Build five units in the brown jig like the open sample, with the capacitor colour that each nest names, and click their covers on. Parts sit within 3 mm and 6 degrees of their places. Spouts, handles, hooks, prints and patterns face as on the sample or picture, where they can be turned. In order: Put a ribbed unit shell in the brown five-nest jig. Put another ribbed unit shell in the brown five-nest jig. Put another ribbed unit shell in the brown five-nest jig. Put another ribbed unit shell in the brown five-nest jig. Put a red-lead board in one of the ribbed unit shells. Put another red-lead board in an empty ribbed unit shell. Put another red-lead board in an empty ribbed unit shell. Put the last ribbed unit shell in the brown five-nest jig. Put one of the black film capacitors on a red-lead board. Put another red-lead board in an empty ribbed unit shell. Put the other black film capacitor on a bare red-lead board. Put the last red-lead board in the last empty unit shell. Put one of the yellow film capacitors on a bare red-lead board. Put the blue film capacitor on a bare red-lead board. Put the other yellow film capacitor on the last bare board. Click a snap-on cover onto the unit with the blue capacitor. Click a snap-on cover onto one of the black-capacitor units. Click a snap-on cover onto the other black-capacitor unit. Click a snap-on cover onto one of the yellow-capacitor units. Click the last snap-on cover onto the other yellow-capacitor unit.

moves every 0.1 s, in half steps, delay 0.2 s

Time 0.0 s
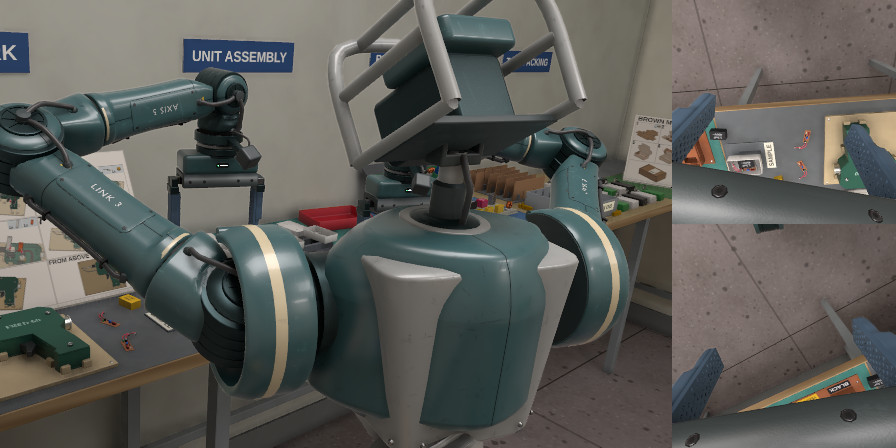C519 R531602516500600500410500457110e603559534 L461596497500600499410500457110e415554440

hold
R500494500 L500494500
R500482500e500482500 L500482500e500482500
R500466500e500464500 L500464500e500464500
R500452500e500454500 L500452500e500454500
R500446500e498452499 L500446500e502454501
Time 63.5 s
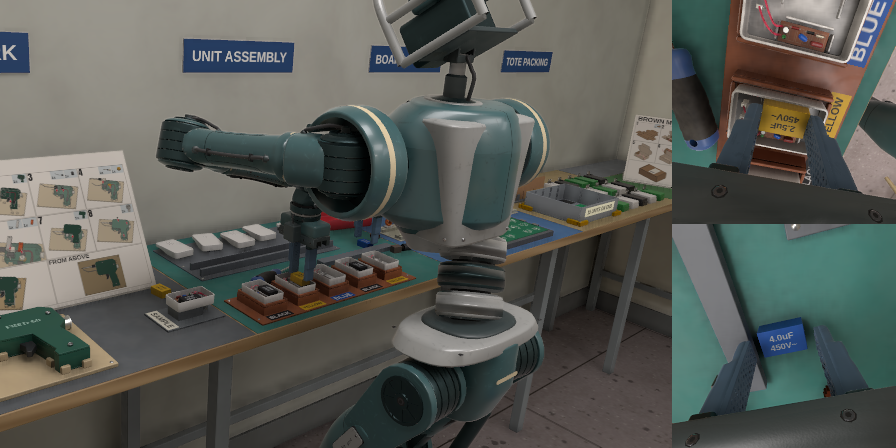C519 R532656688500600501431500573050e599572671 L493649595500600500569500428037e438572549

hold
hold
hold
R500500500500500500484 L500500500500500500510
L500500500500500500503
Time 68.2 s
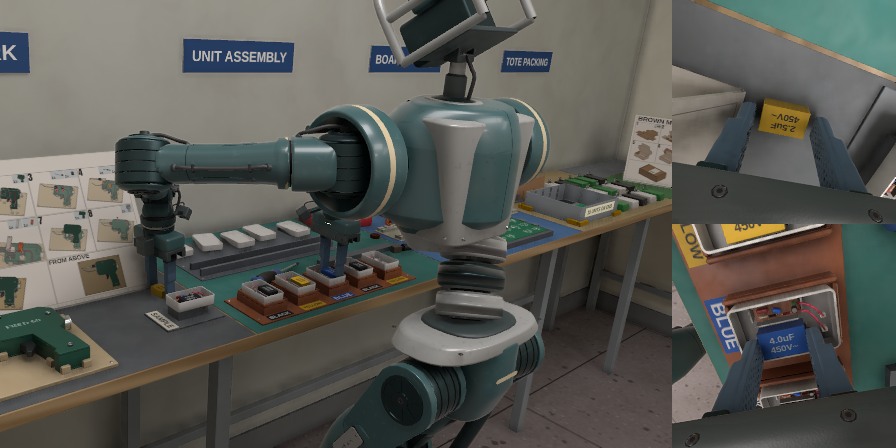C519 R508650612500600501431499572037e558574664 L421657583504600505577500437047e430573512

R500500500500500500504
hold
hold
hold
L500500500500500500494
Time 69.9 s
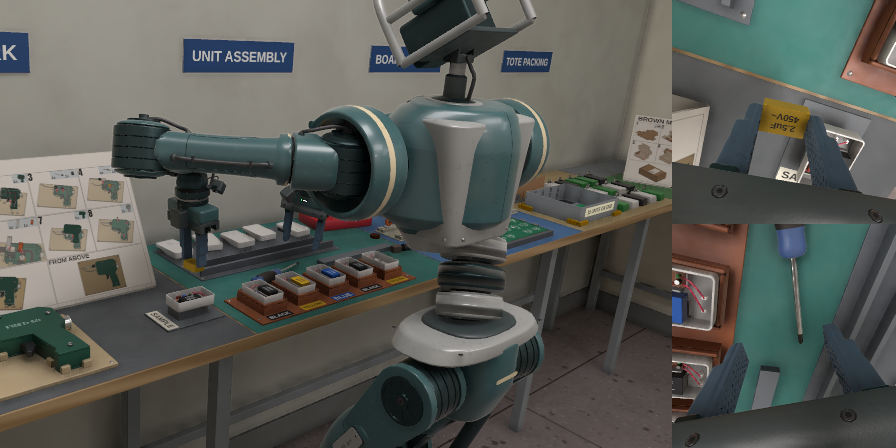C519 R488642633491599510405489529064e556568663 L440642584504600505575500434037e430566510

R429500569518448501500 L579500509502504499500e500498533
R428502567518448501500 L580500508500504497500
R428502567518448501500 L580498508499504498500
R426502568520448499500 L580498508500504500500
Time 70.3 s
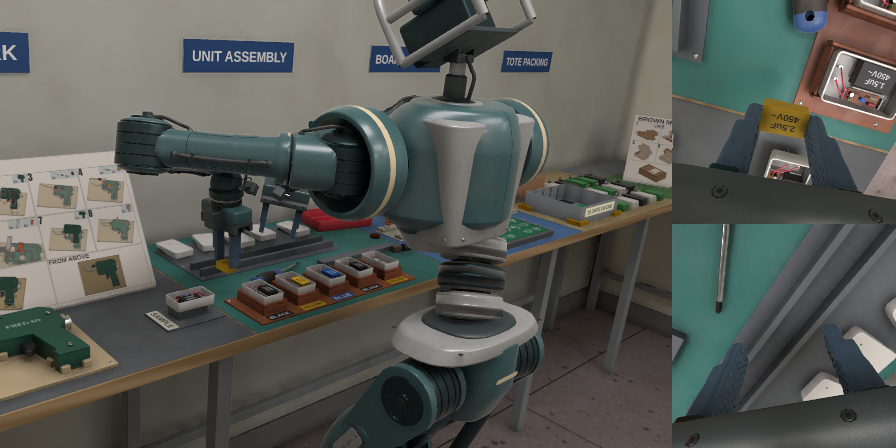C519 R473642648485597517401486490064e550567660 L456641586504600505573500432037e430566515

R428506564523448500500 L581498510500504500500
R432512556523448500500 L581498510500504500500
R443518547522454498500 L574496510500504500500
R454518536518464496500 L561498510502504499500
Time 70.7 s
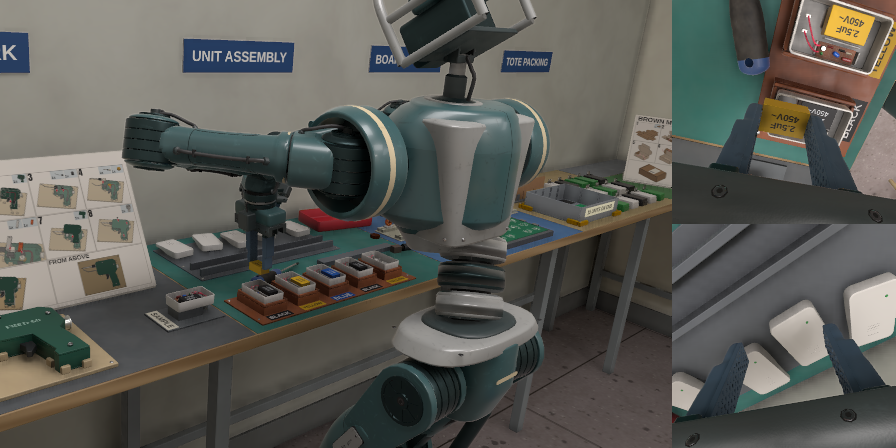C519 R458643662478595523412491453064e542570654 L473641587505600504571500430037e431567525

R471514521513476497500 L541500506
L520500502
hold
R500500500
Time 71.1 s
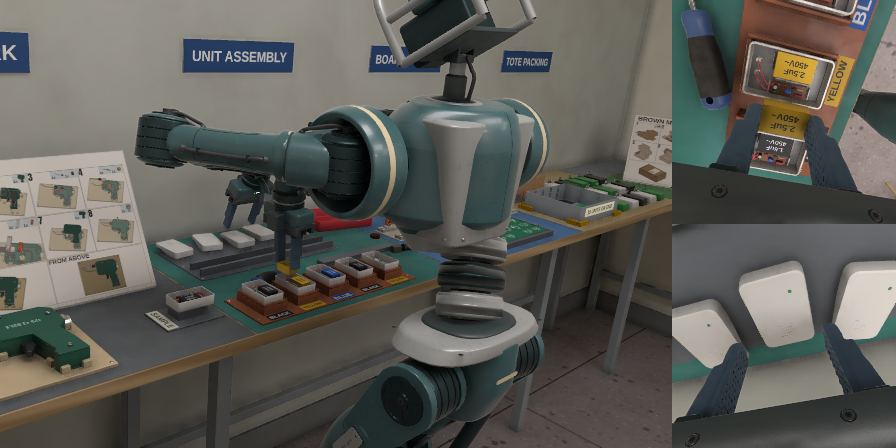C519 R448646670473592529428501430064e535576647 L486640589505600505569500428037e433568535

hold
hold
R500518500
R500534500
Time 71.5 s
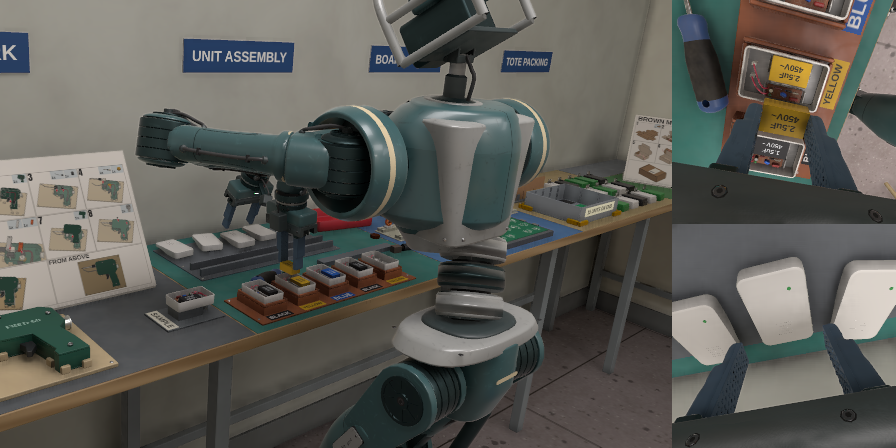C519 R448646671473592529428501430064e535575647 L487640589505600505569500428037e433568535

R500542500
R500536500
R500528500
R500520500
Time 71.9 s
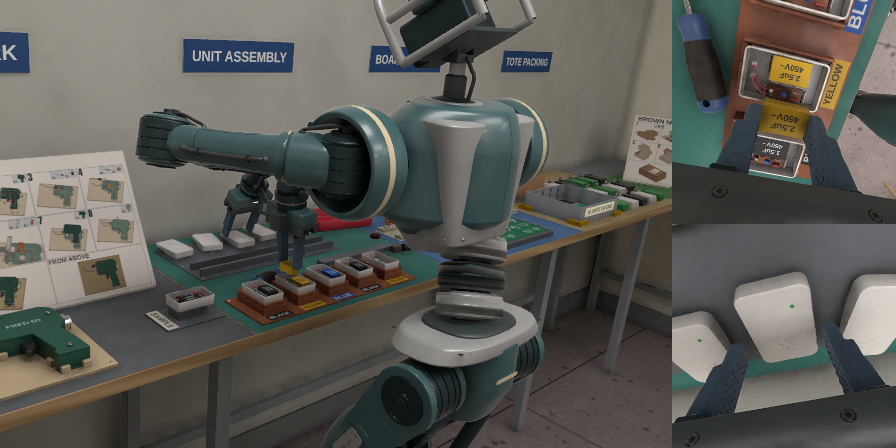C519 R448653671473592529428501430064e534579645 L487640589505600505569500428037e433568535

R498510501
hold
hold
hold
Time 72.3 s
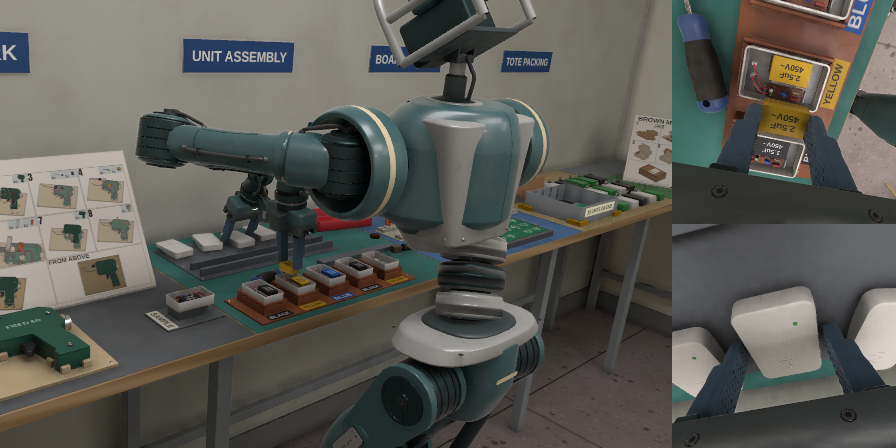C519 R448656671473592529428501430064e533582644 L487640589505600505569500428037e433568535

R502500499500500500481
hold
R500500500
hold
hold
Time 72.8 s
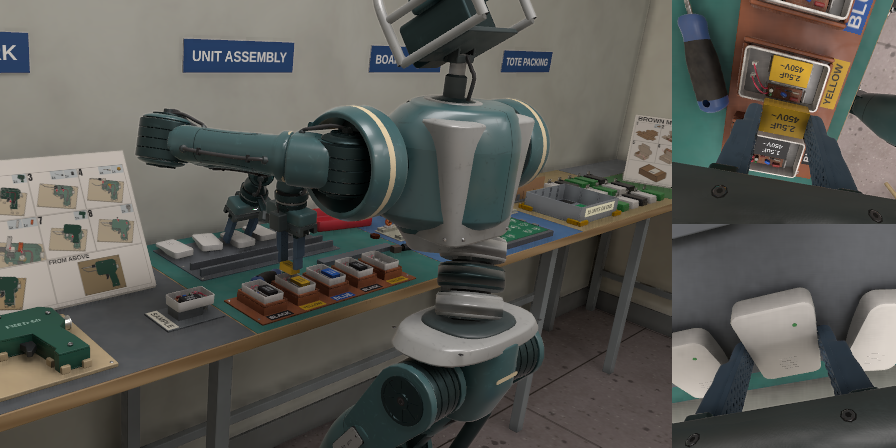C519 R448656671473592529428501430054e533582644 L487640589505600505569500428037e433568535

hold
R500490500 L506500508
R500472500 L520500519
R510454503 L531502529
R527440505 L532502531
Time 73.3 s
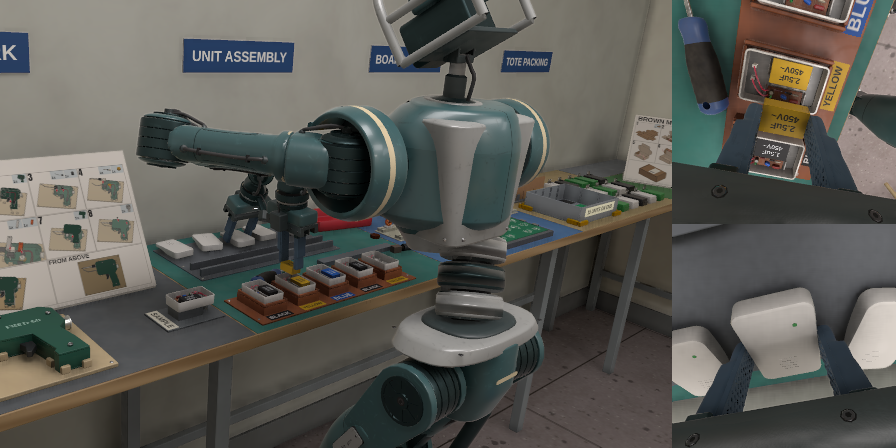C519 R448654670473592529428501430053e533580645 L488640591505600505569500428037e433568538

R553442506 L532502531e520500548
R585460507 L532500531e520494548
R606480505e595458568 L532502531e519498544
R613494505e600464562 L534500530e519504541
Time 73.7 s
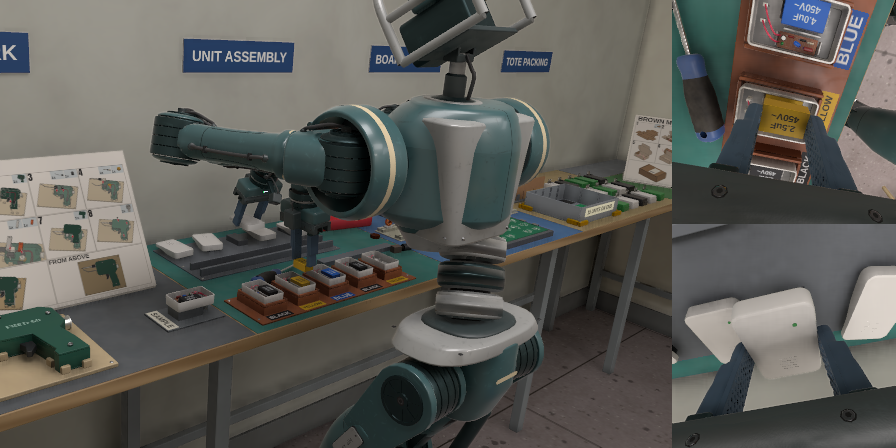C519 R458643672472592529428501430053e545570657 L495641598505600505569500428037e437568548

R613494505e600470549 L533500532e522504541
R615502504e597480538 L533504532e525506541
R613500505 L534502534e528508542
R612500503 L536500533
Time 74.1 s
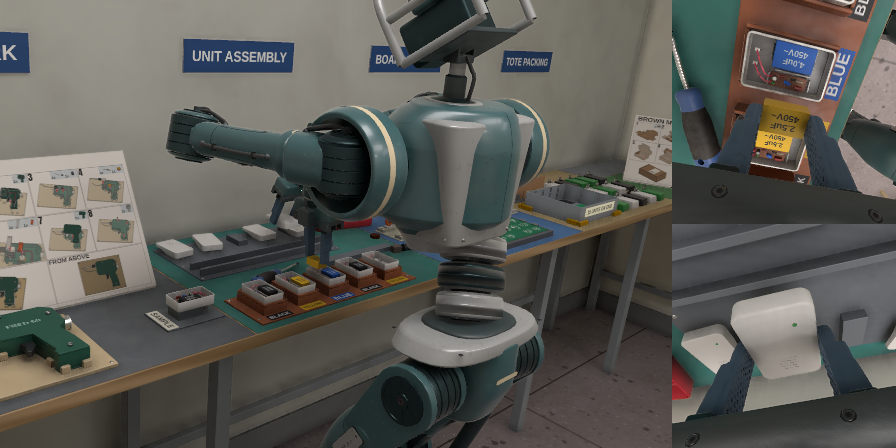C519 R479642672472592529428501430053e561565666 L501641603505600505569500428037e441569554

R609498503499500498500 L536500533
R609500503 L536502533
R609498503 L536502536
R609500503 L539502536
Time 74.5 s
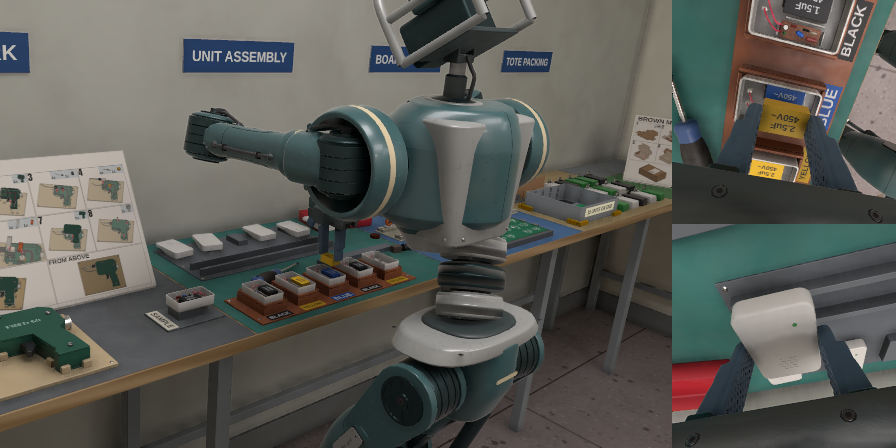C519 R505641673473592529429501430053e588561671 L510642611505600505569500428037e448571565

R607498507 L539500536
R606498511 L539500536
R604498512 L539502536
R602498513 L540502537
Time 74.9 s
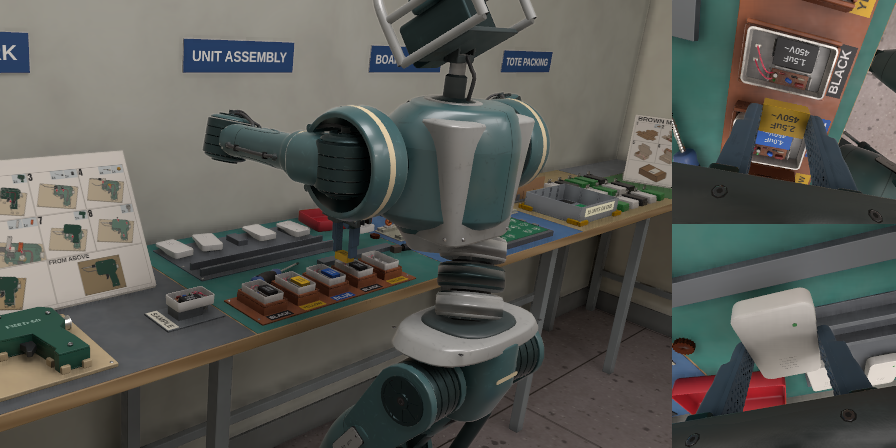C519 R528641674473592529428501430053e612562668 L517642619505600505569500428037e456572573

R602498516 L538502539
R604500515 L539500540
R604498515 L541502539
R601498515 L541502539
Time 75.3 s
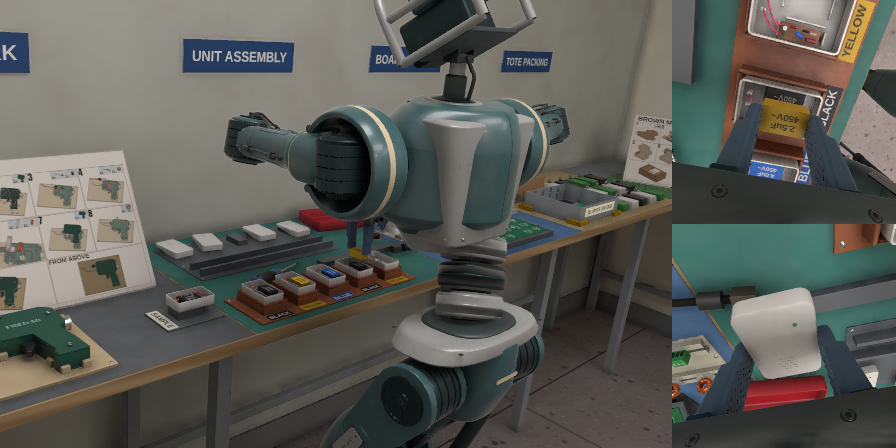C519 R547640677473592529429501430053e630565660 L525642626505600505569500428037e463573578

R595498514 L541502539
R586500511 L541502539500500500500
R571498510 L541502539
R555498508 L540504537
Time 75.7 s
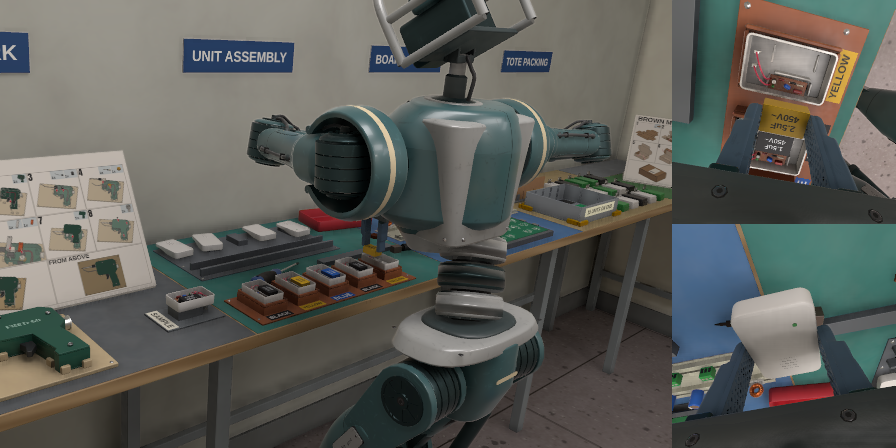C519 R568640680473592529429501430053e650570643 L533643634505600504569500428037e473574584

R534500504500502500500 L529504528
R514500502 L513502513
hold
hold
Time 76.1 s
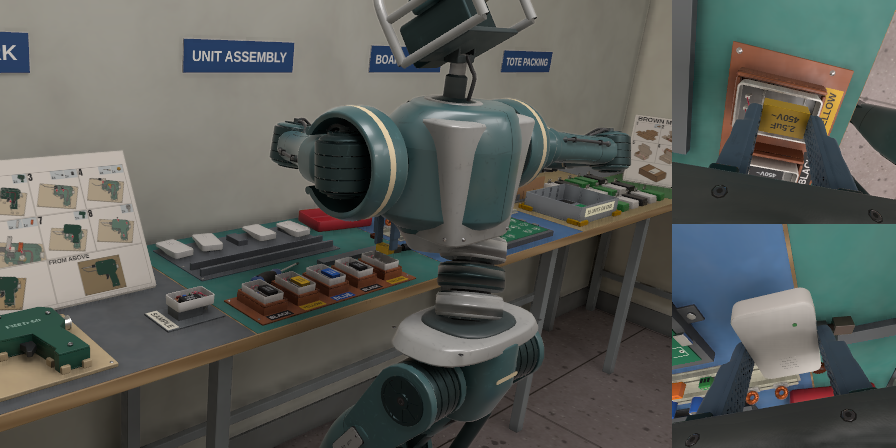C519 R578640681473592529428501431053e658572632 L541643641505600504569500428037e484576588

hold
L499508498
L498516497
L499522498
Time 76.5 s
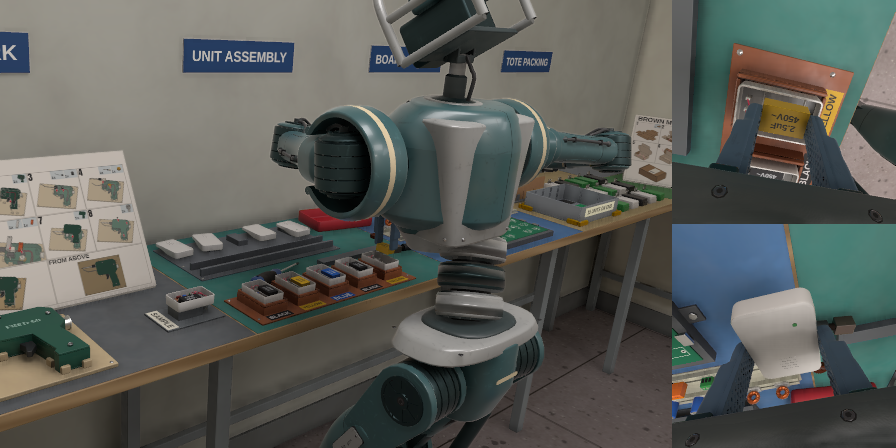C519 R578640681473592529428501431053e658572632 L540643641505600505569500428037e484576588

L500522500
L501522502
L501518502
L501514502
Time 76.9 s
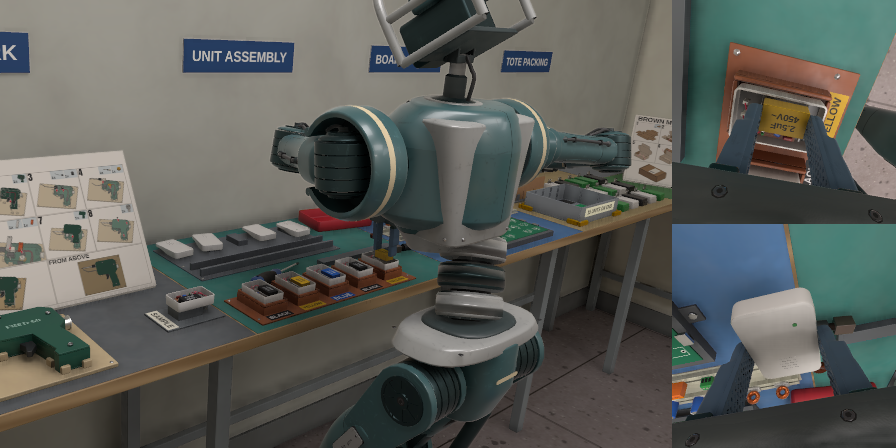C519 R578640681473592529428501431053e658572632 L540649641505600504569500428037e484578588

L500510500
hold
hold
hold
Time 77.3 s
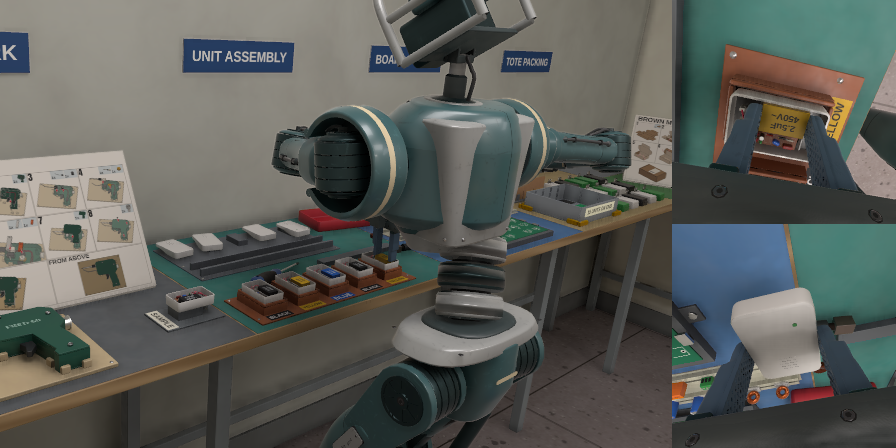C519 R578640681473592529428501431053e658572632 L540651641505600504569500428037e485580588

L498500501500500500510
L498500501500500500503
R494500492 L500490500
R480502481 L500472500
R466502466 L484462500501506502500
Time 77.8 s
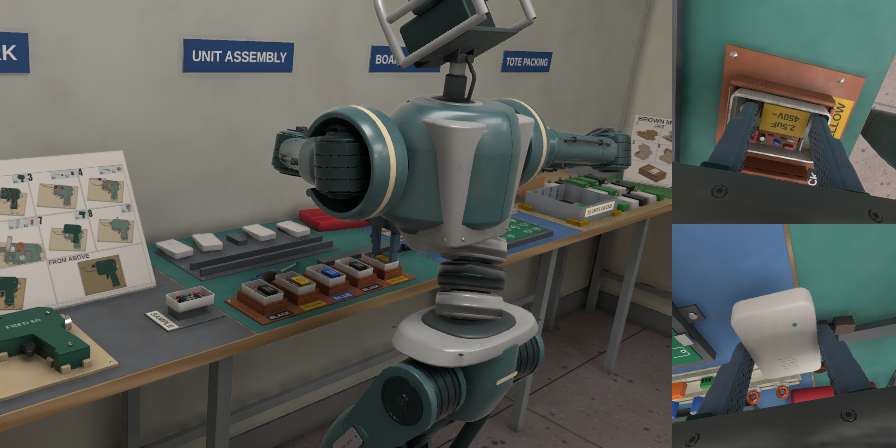C519 R578640681473592529428501431053e658572632 L540651641505600505569500428041e485580588

R454502455 L456464499502518503500
R445502447 L426474500503528508524
R441502445 L402486501505532509500
R442502446 L390494500505534509500
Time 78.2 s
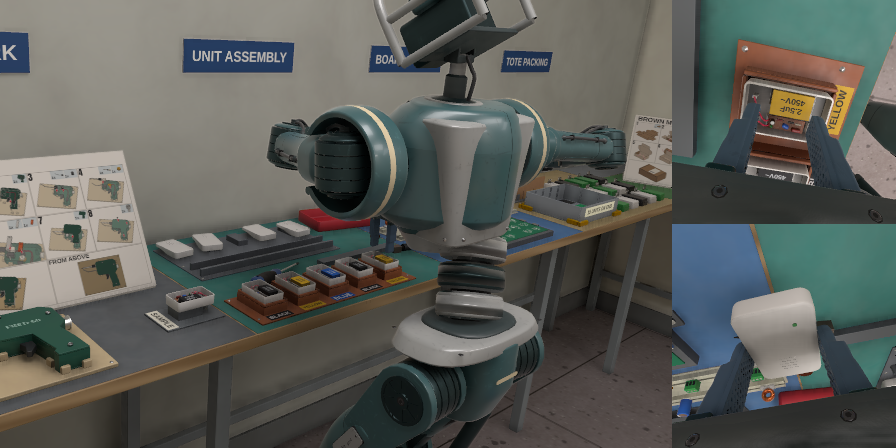C519 R570640673473592529428501431053e654571639 L534644641504600506563502422040e478574586

R443502448 L388500500502534509500
R439504449 L386500501502534509500
R432504456 L387500502503534510500
R429502459 L388500500503534510500
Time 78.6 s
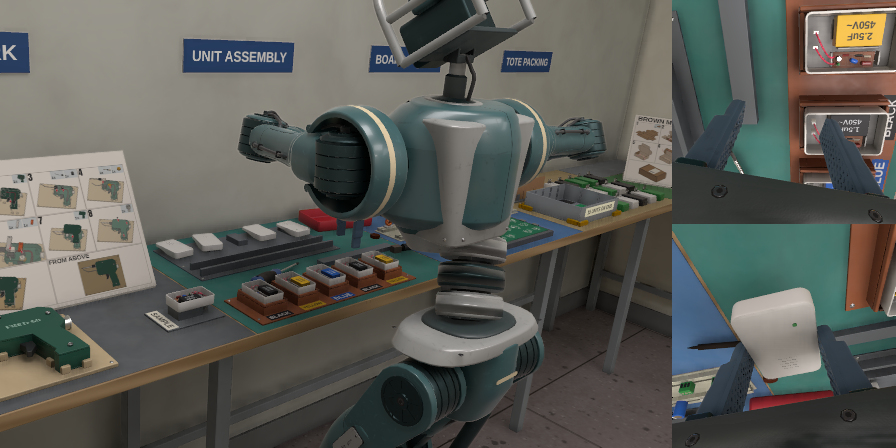C519 R558641662473592529428501431053e642569652 L512642641499600508542508409064e464572579

R431502458 L389500501501534512500
R437502453 L386498501501534512500
R442502449 L388498500501534512500
R445502444e392502534 L389500501500534510500
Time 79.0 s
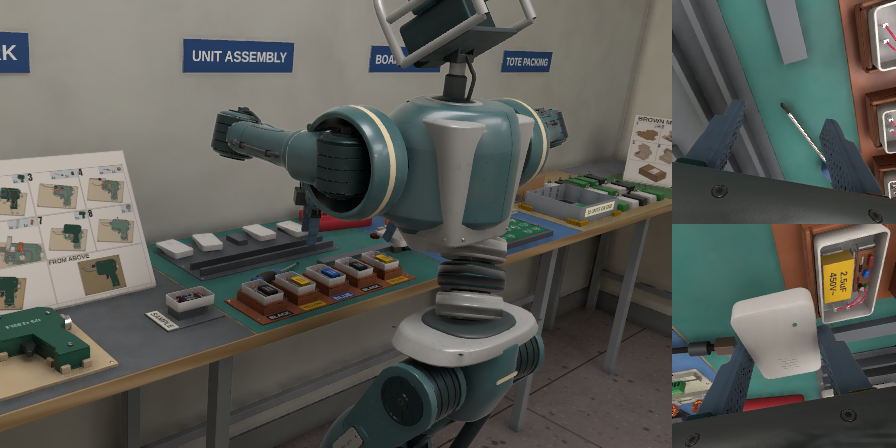C519 R543641653473592529428501431053e621568665 L488642641494599511517512402064e454570571

R449502441 L389500501499534511500
R453502438 L388500500500534513500
R458502431 L388498500500534513500
R457502432 L388500500500532513500
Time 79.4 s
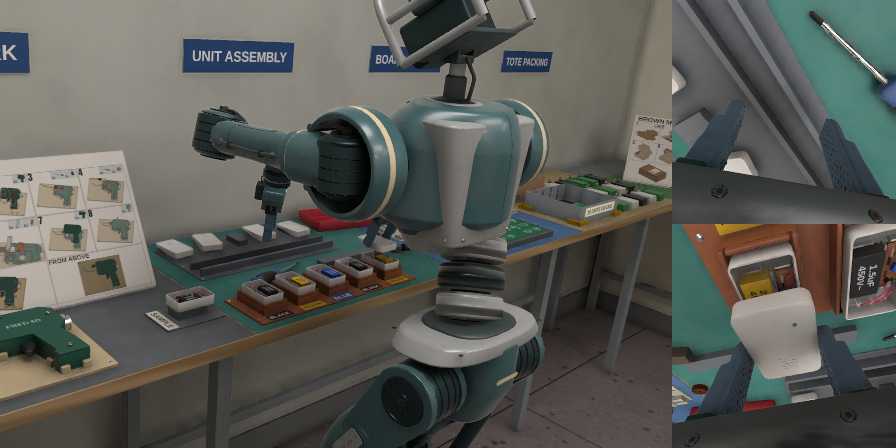C519 R533642643473592530428501431053e604568670 L467642641490599513495512401064e449570566

R450502440 L389500501499532511500
R445502447 L389502501497534512500
R442504446 L388502500498534514500
R442504446 L396510501498534514500
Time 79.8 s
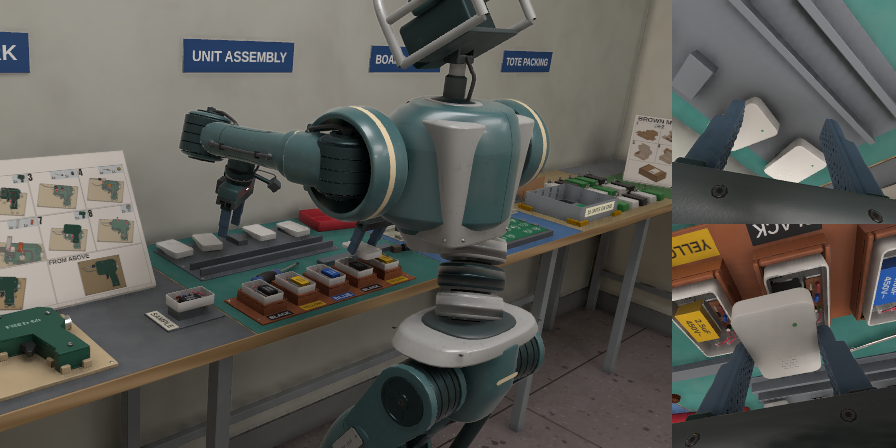C519 R523642629473592529428501431053e582572671 L444642641485598515471511405064e445570561

R442504446 L409518501498534514500
R450506453 L430524502496532514500
R457504462 L447524501496530514500
R473504475 L468518502497524510500
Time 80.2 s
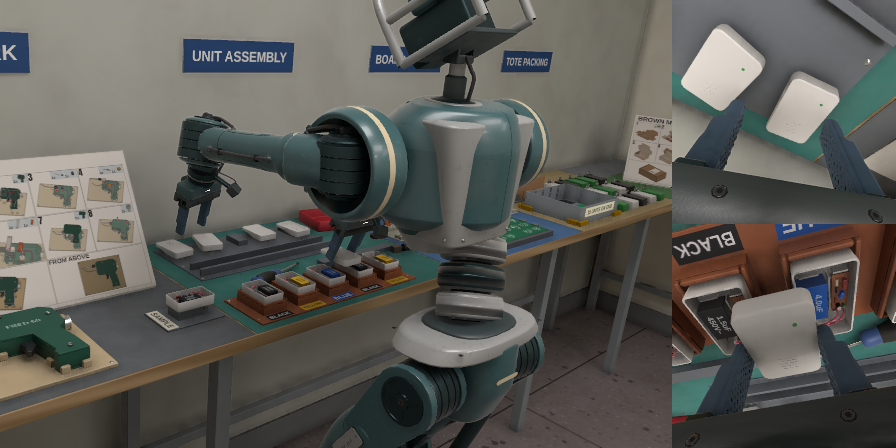C519 R509643616473592529428501431053e558577664 L420645641480596518445504417064e445574560

R487502487 L486508501499512506500
R498500497
L500498500
hold
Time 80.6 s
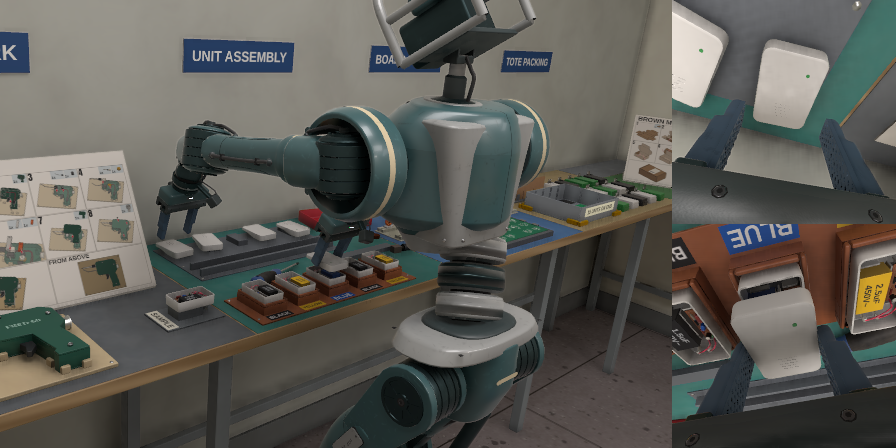C519 R504644612473592529428501431053e553578661 L414648641478595519434500425064e446576561

R501504502498500501500
R506514501495500507500
R507520499492500509500
R504520499490500510500
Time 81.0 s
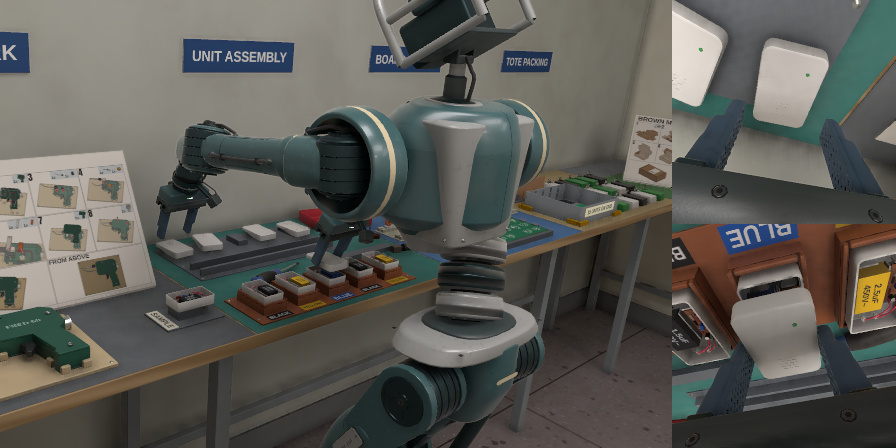C519 R505644612472592529428500431053e554578661 L414648641477595520434500425064e446576561

R502516499492500506500
R500510500
R496506501
R490504500
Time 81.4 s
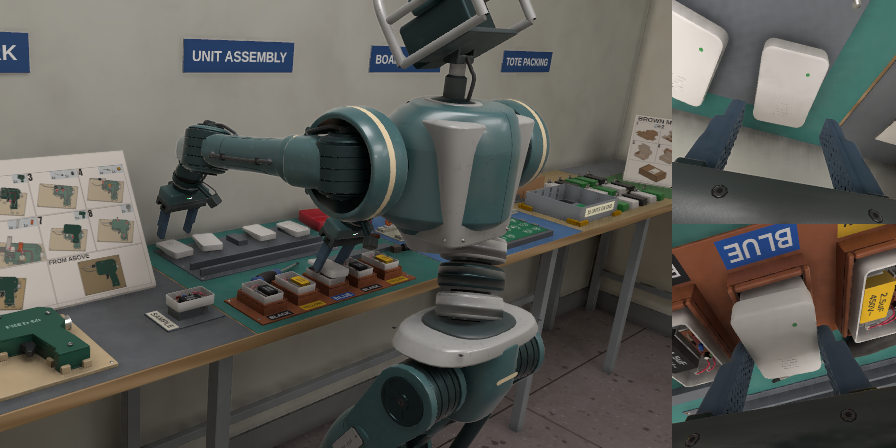C519 R506648612467591523428491431053e559581663 L414648642477595520434500425064e446576561

R492502499503500498500
R496502501508500494500
R497502500509500493500
R498504501508500491500
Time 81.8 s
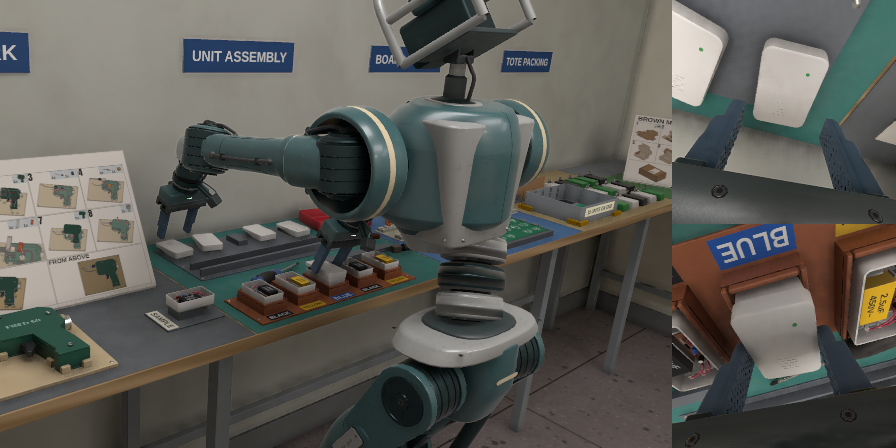C519 R504649612467591524428492431053e558582663 L414648642477595519434500425064e446576561

hold
R500504500502500499500
R501504502
hold
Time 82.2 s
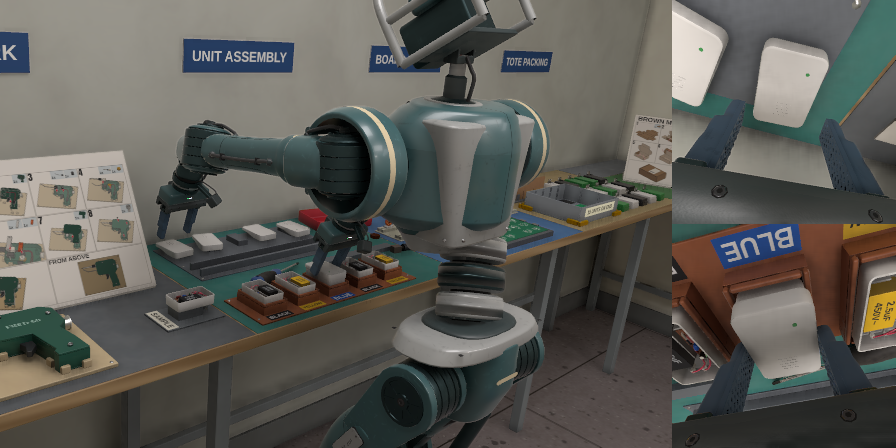C519 R504649612473592529428500431053e553582660 L414648641477595520434500425064e446576561

hold
hold
R500508500
R498514501
R500518503
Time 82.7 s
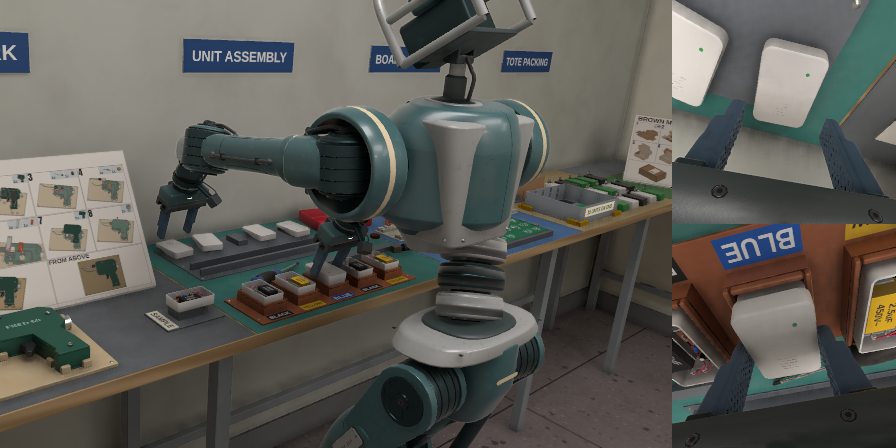C519 R504650612473592529428500431053e554582660 L414648641477595520434500425064e446576561

R498524504
R497526505
R497528505
hold
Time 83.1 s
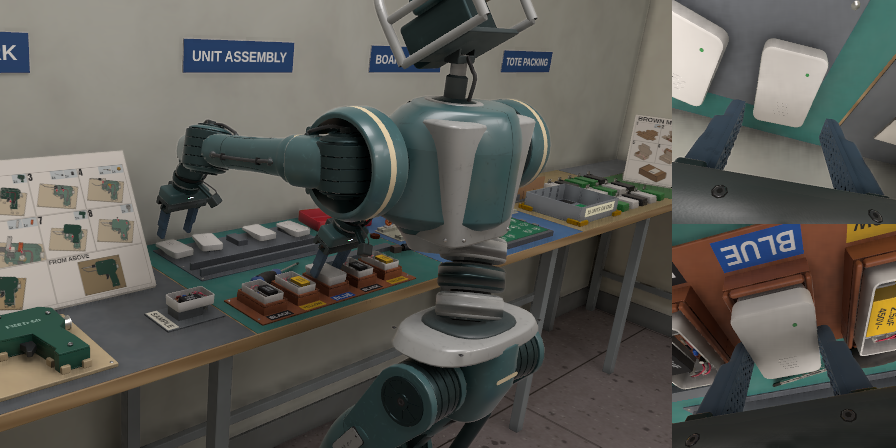C519 R504651612472591529428500431054e554582660 L414648641477595520434500425064e446576561

R498520504
R500508503
R501494502
R502486499
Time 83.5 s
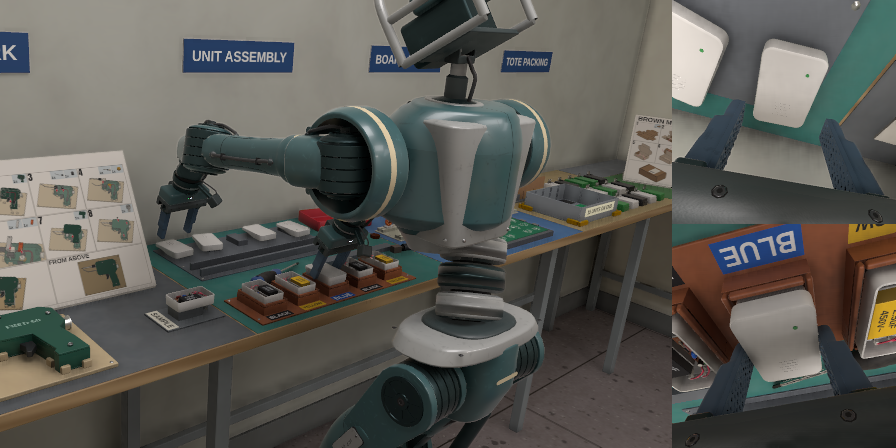C519 R504651612472591529428500431054e554583660 L414648641477595520434500425064e446576561

R502482499
R502488499
hold
hold
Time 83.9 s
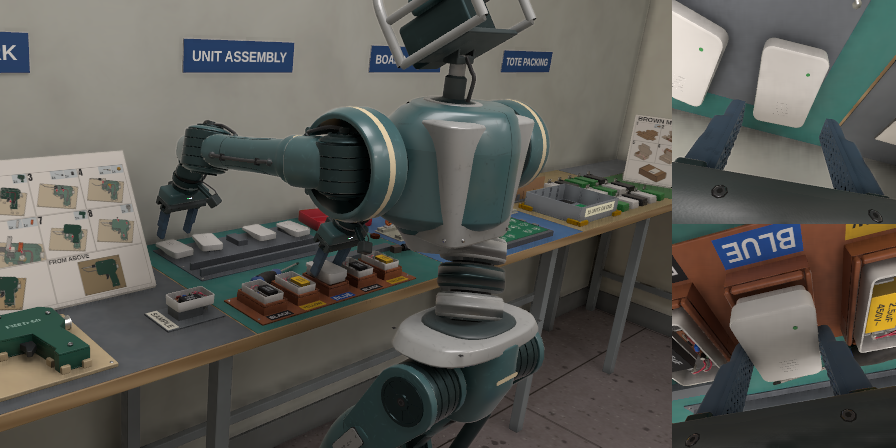C519 R505649612473592529428500431053e554581661 L414648642477595520434500425064e446576561

hold
R500508500
R498514501
R500514500
R500510500500500500510
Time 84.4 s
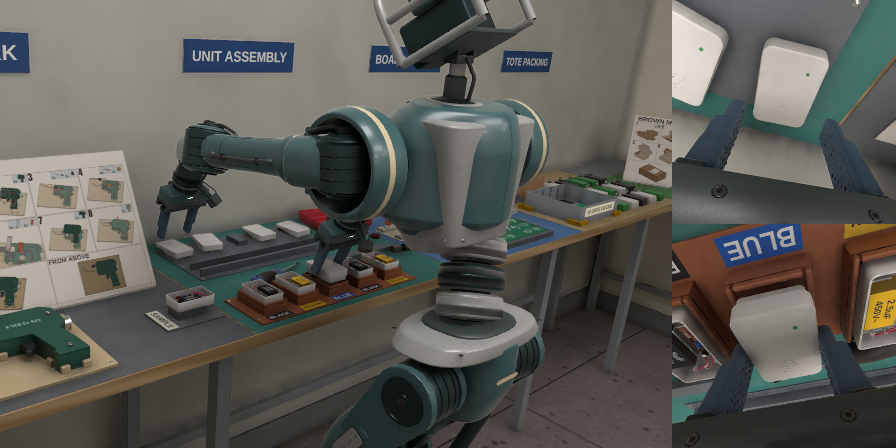C519 R505649612473592529428500431053e554581661 L414648641477595520434500425064e446576561

R500506500500500500509
hold
hold
R500494500
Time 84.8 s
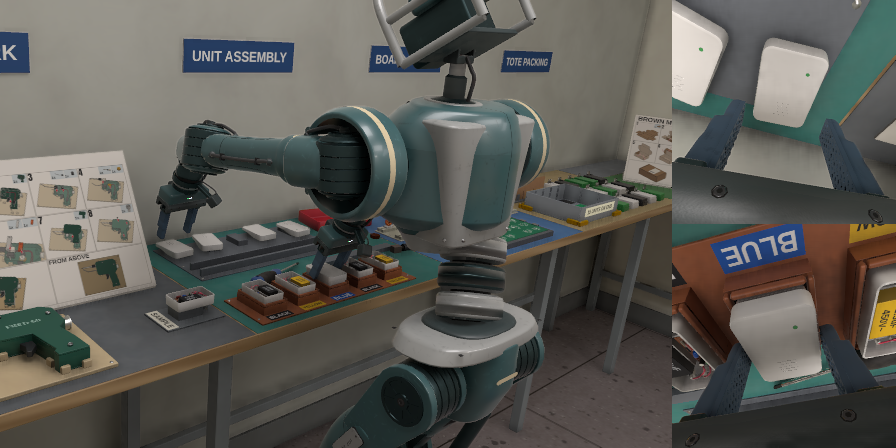C519 R505651612473592529428500431062e554583660 L414648641477595519434500425064e446576561

R500472500
R497450505
R482454529
R466474557500500497503
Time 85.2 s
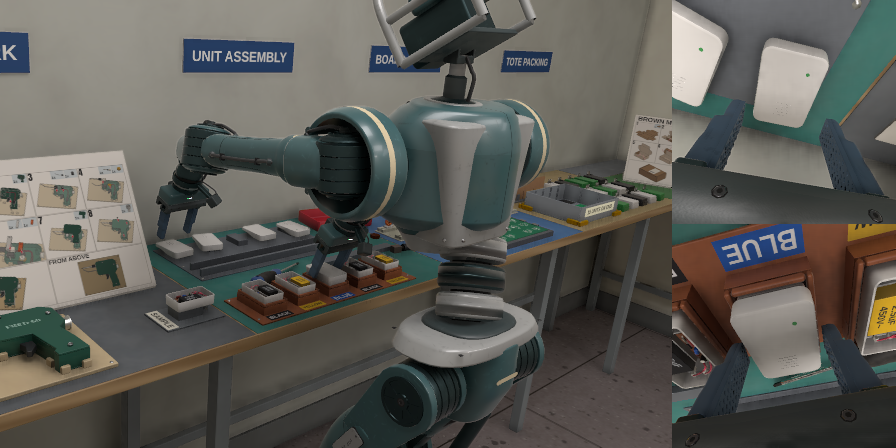C519 R505648612473592529428500431062e554579661 L414648641477595519434500425064e446576561

R454490577
R447498585499500498500
R447500588
R447500591
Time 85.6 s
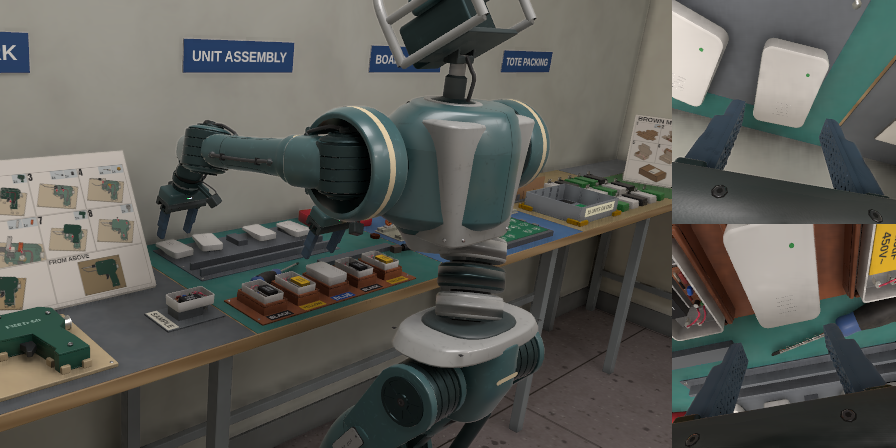C519 R498643622474592529428501431065e558575664 L414648642477595520434500425064e446576561

R447500591497500500500
R445500589
R447500588
R447500588500498500500
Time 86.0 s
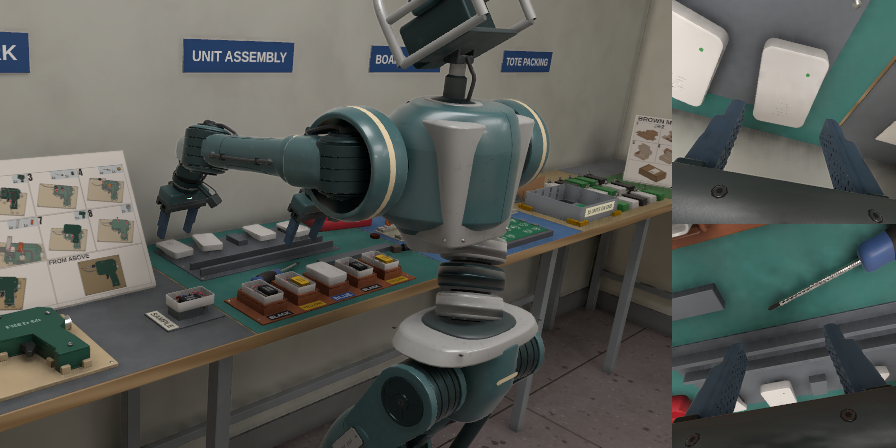C519 R487643641474593528428501431065e562573666 L414648641477595520434500425064e446576561

R445500589
R445500589
R447500588499500498500
R447502585
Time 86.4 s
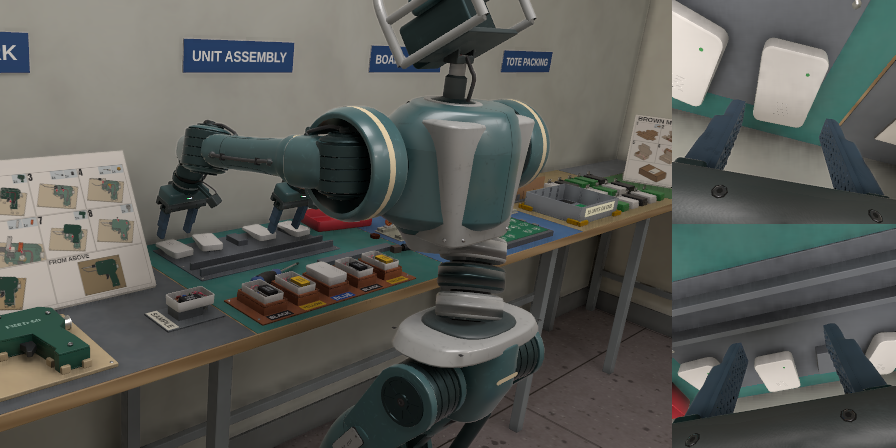C519 R475643662475593526428500430065e558573664 L414648641477595519434500425064e446576561

R451510580
R457516572
R465518556500498500500
R475516540
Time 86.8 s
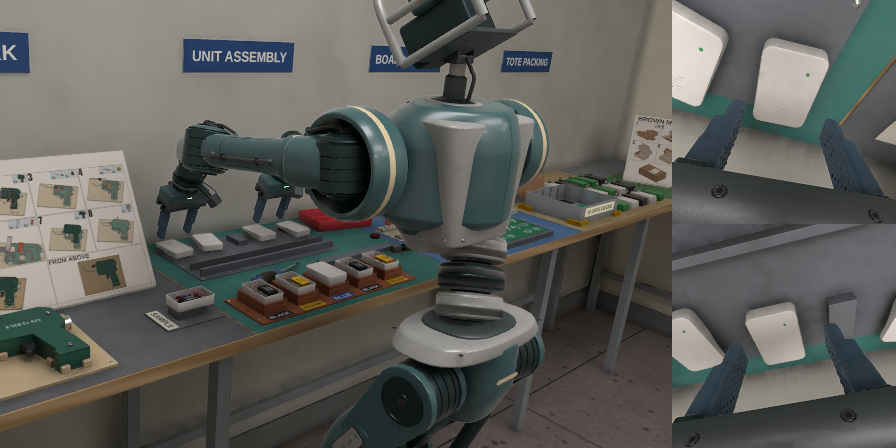C519 R464644680476594525428500430065e549576659 L414648641477595519434500425064e446576561

R488512520
R495504507
hold
R500500500
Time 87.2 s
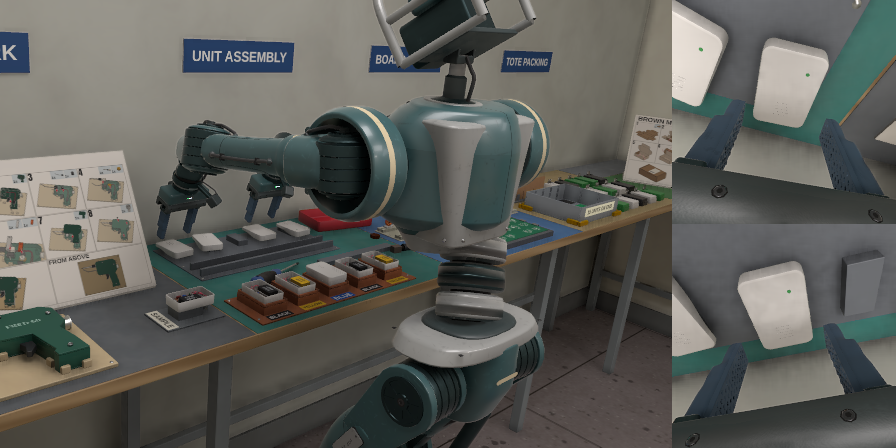C519 R460647687476594525429500430065e544579655 L414648641477595519434500425064e446576561

R500502500 L500504500
R501516502 L500516500
R500532500 L501530502
R500540500 L501538502
